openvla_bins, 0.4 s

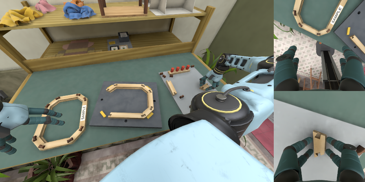R 509 -38 715, 0 62 79, 52 67 -53, 34, tips 19 -25 131, 19 25 131, -19 25 131, -19 -25 131. L -322 129 312, 0 62 78, 78 -49 39, 112, tips 19 66 131, 19 -66 131, -19 -66 131, -19 66 131. Base. Head -39 52. Camera 1432, 0 -62 -79

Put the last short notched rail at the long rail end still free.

128 128 128 128 128 128 36 128 135 127 128 117 126 128 117 126 128 138 126 128 128 128 128 128 128 255 128 128 128 128 128 128 128 128 128 128 128 128 128 128 128 128 128
